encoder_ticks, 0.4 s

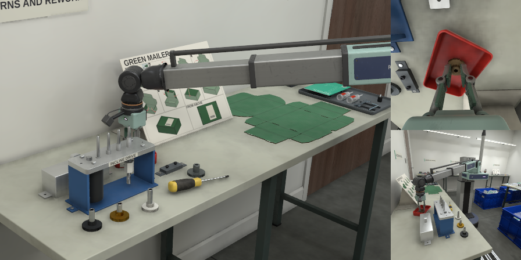R joints 57 80 229 229 0 -80 123, 538 -761 812, 0 0 -100, 0 -100 0, 19. Torso joints 704. Camera 1678 520 1581, -69 -62 -38, -68 73 5
2701,2962,229,229,2049,1132,3443,19,704

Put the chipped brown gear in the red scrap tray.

2701,2959,229,229,2049,1136,3443,16,704
